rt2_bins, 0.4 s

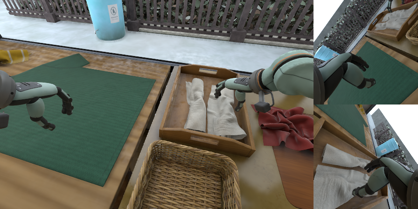R 637 -231 91, 14 -8 -99, 79 61 7, 62, tips 13 2 105, 18 76 105, 3 76 105. L 495 220 173, 0 0 -100, -94 33 0, 34, tips 13 -16 104, 18 -63 105, 3 -62 105. Base. Head 0 24. Camera 270 0 437, 71 0 -70, 0 -100 0

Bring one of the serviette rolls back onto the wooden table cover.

0 132 120 128 121 128 183 58 128 128 128 128 128 128 128 128 128 128 128 128 128 128 128 149 128 128 128 128 128 128 128 128 128 128 128 128 128 128
